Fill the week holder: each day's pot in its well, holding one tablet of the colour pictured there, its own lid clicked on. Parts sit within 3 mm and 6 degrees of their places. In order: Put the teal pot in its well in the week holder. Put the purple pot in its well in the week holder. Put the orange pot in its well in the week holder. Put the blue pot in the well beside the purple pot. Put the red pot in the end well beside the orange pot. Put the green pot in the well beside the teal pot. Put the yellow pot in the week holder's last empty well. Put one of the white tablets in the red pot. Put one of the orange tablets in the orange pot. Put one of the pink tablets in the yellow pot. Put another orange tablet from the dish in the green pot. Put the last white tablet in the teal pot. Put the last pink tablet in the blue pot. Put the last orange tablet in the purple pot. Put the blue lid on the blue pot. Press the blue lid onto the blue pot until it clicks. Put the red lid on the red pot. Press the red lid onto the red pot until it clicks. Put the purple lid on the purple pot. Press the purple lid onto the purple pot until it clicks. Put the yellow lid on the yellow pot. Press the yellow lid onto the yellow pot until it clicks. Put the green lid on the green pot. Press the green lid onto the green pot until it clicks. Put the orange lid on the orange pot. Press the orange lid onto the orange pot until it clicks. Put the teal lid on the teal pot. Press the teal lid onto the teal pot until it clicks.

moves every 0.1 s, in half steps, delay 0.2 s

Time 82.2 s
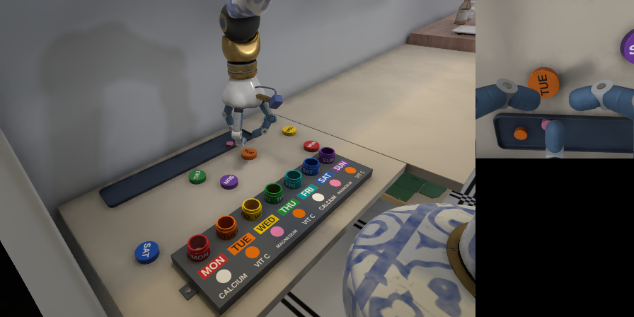C534 R497588395500600499403500477028t500477632i519511633m481511632e530477340

R475520535
R487512517
hold
hold
hold
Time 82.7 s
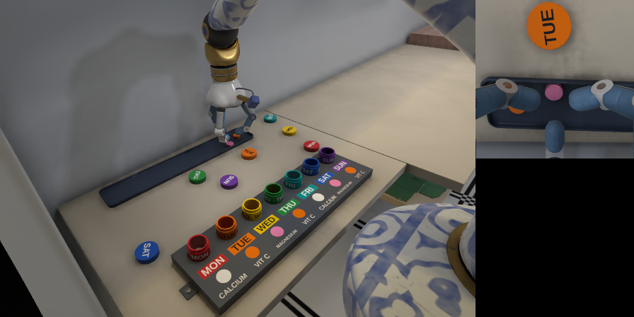C534 R488593407500600499403500478028t500477632i519511633m481511632e525489348

R500510500
R501520502
R501528502
R500528500t500503501i497498500m502499501
R500520500t500505501i496497500m504498501
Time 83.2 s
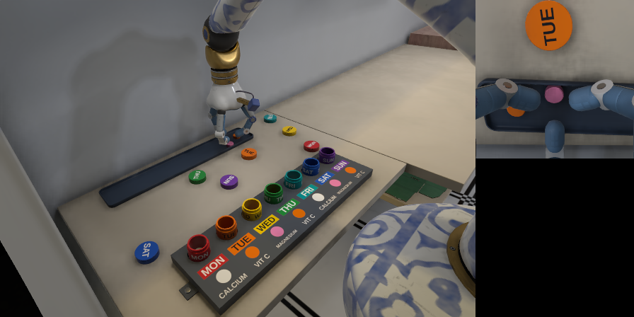C534 R488596408500600500403500478028t500477632i519511633m481511632e525491349

R500512500t500505500i495497499m504498500
Rt500504500i495497500m505497500
Rt500504500i496498500m505497499
Ri496498501
Rt500501501i499499501m505497500
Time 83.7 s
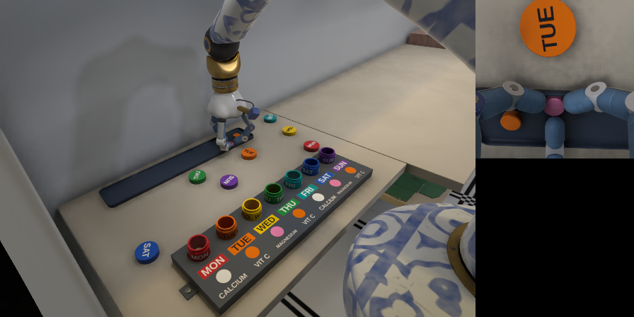C534 R488600407500600500403500478018t500483632i514508632m485509633e525493350

Rt500500499i498499498m502498498
R502500499t500502497i496497496m504497496
R502494499
R505480497t500502498i497498498m503498498
R510464494
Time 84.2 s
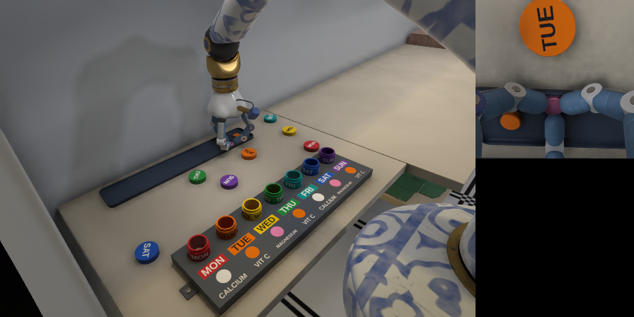C534 R488600407500600500403500478014t500484632i512507632m487507633e525492350

R528452477
R550450459t500503499
R566458447m504498498
R575472439
R577484435t500503498
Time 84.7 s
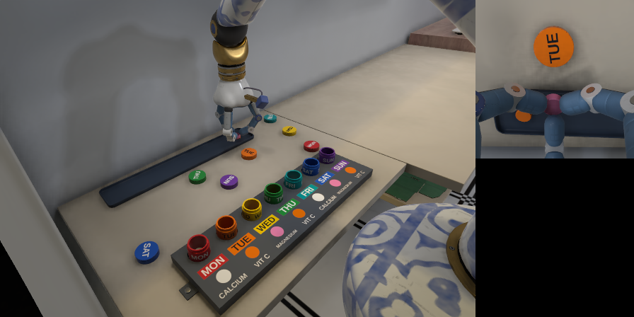C534 R496589401499600501403499478014t500484632i512507632m487507632e532478342

R579494434e536450459
R579500434
R579502434
R577502438
R572504441
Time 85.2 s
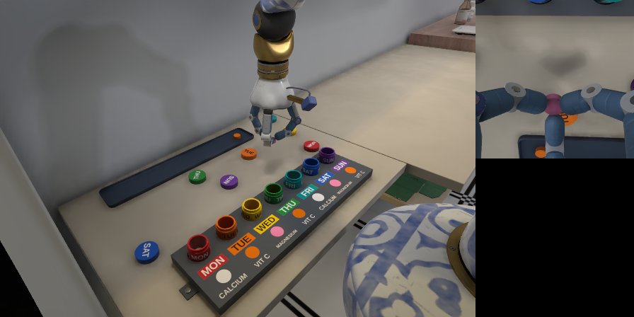C534 R514587386499600501403499477014t500484632i512507632m487507633e540466334

R556504453
R539502468
R520502483
hold
R500500500
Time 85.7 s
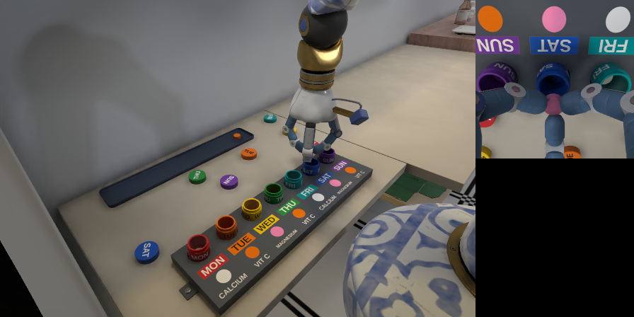C534 R531587373499600501403500477013t500484632i512507632m487507633e550459327

hold
R500502500
R500510500
R497516499t500502499m503498498
R498516501t500501499i499499499m501499499
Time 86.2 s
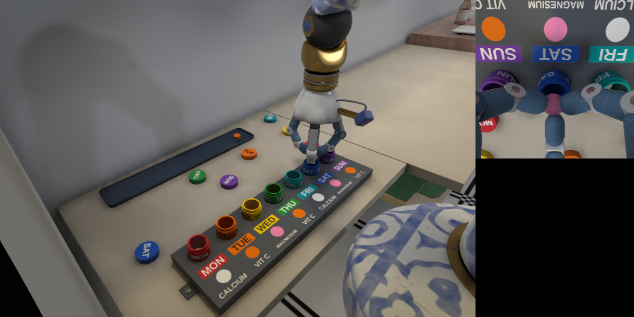C534 R532588372500600500403500477013t500484632i512507632m487507633e549460327

R500510500t500499500i501500500m499500500
Rt500498500i501501500m499501500
Rt500498500i502501500m498501500
R500500500t500494500i507504500m494504500
Rt500495500
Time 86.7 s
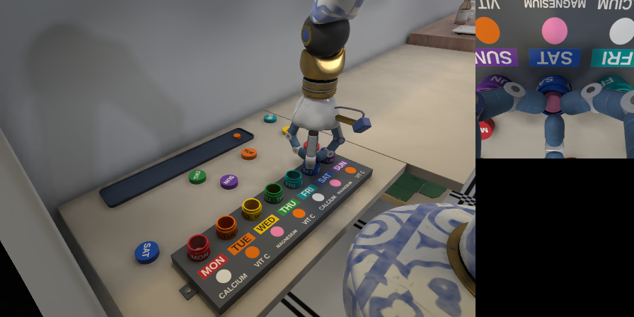C534 R532591372500600500403500477015t500483632i513507632m487507633e549461329

hold
R498498501
R492490510500504500500
R482482521500508500500m499500500
R465482543500512500500
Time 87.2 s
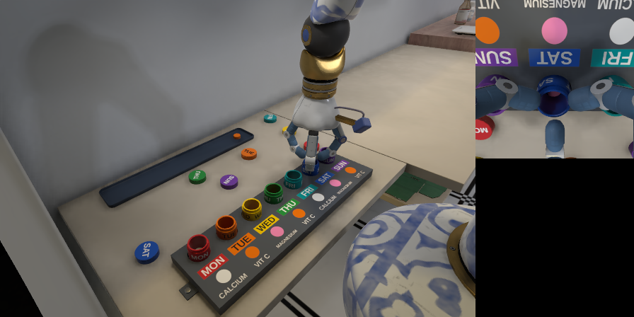C534 R531591372500600500403500478028t500477632i519511632m481511633e548461329

R448486563500516500500
R436492575500522500500
R435496576500526500500
R434498579500530500500
R434502579501530502500e450552536
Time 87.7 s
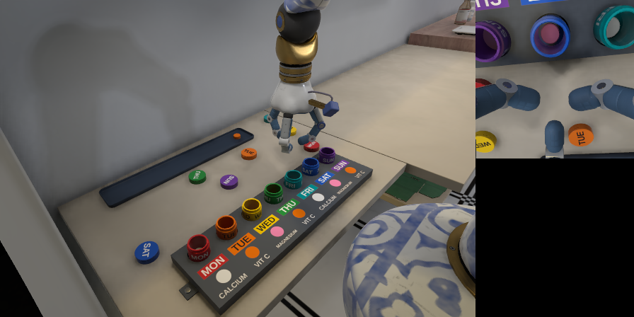C534 R519587387500600500400500493029t500477632i519511632m480511633e540467335

R433508577503530501500
R435512576503528501500
R436518575503524501500
R443522571501520502500
R456522554501514502500
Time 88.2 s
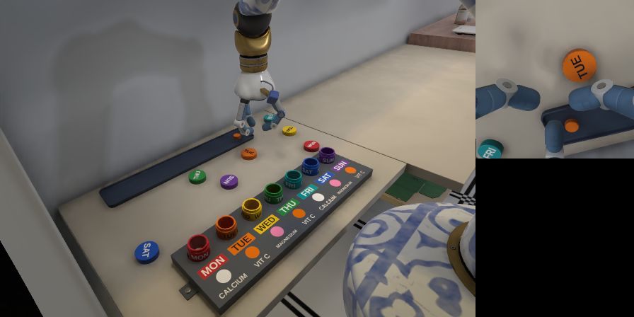C534 R503588405501600499402501517029t500477632i519511632m480511633e530480344

R470520535504510502500
R486512518
hold
hold
R500498500
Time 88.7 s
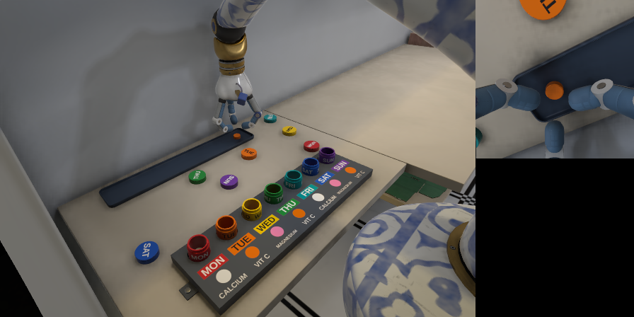C534 R492593418501600500404501529029t500477632i519511632m480511633e524495352

R500500500
R500510500
R502520499
R502526499
R502528499t500503500i498499500m503499500
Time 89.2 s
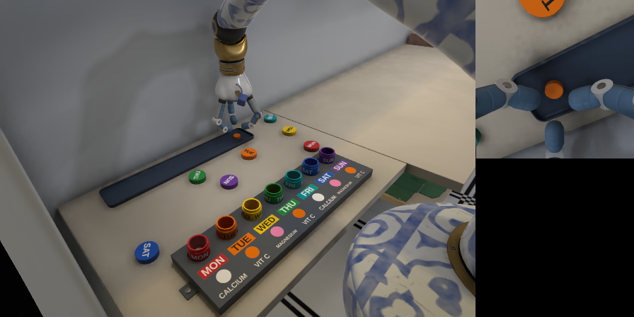C534 R492594418500600501404500529029t500477632i519511632m480511633e524495352

R502522499t500505500i496498500m504498500
R500512500m504498500
R500504500t500504501i496498501m504497500
Rt500503501i496498501m504497500
Rt500504500i496498500m504497500
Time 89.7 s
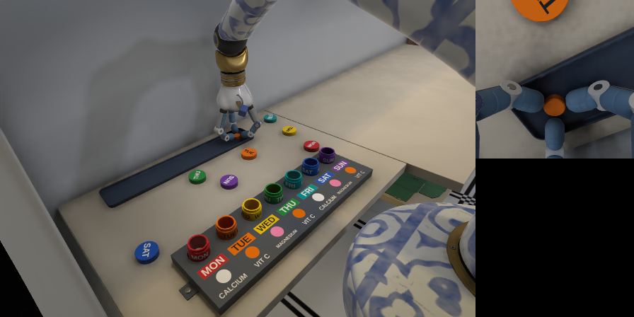C534 R492600418500600500404500529021t500482632i516509632m484509633e524498353

Rt500504500i495497500m505498500
Rt500501499i498499499m502499499
R500496500t500502497i495497496m505498496
R502492499
R505476497500496500500t500504498i495497497m505497497
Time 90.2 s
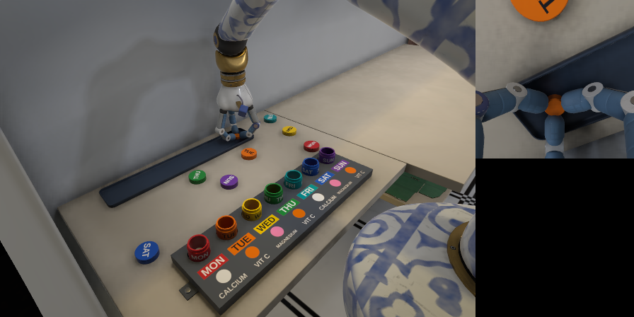C534 R493600418500600501404500529014t500485634i513508634m487507634e524498353

R514460492500494500500t500503499i497498498m503498498
R535450476498488501500
R559450458497482499500m503497498
R576458445499478498500i496498498
R584474438499474498500t500504498i496497498
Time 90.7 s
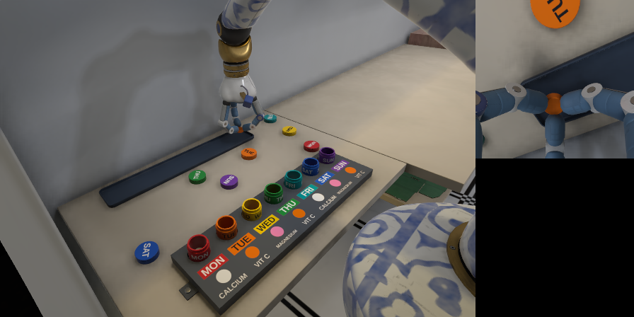C534 R498591414499600500403499523013t500484633i512507633m488507633e529486348

R587488436499470498500i496497497m504497497e545436462
R590496437499468498500m505496497
R589500435497470499500
R589502435497472499500
R587502436499476498500
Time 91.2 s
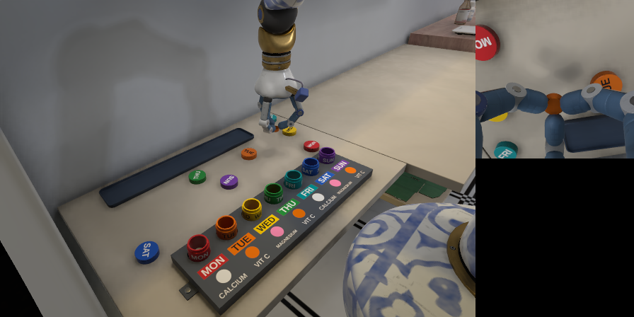C534 R518586400500600501400500500013t500484633i512507633m488507633e539471340

R582502442499480498500
R566504454499484498500
R544504468499490498500
R522502482
hold
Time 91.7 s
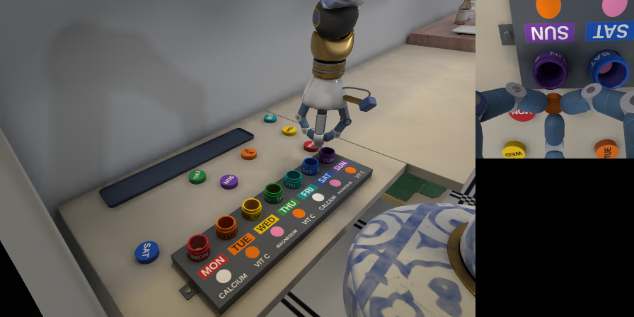C534 R540587384499600501402500479013t500484633i512507633m488507633e552462333

hold
hold
R500510500
R501518502t500503498i497498498m503497497
R499518503t500501499i499499499m501499499
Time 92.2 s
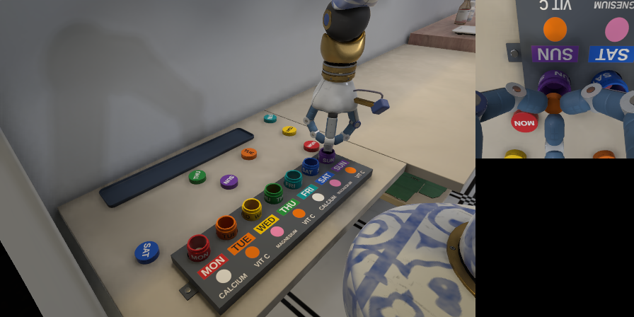C534 R543587382500600500403500478013t500484633i512507633m488507633e554461332

R498510501t500499500i501500500m499500500
R500504500t500498500i501501500m499501500
Rt500498500i502501500m498501500
Rt500494500i506504500m494504500
Ri506504500m494504500
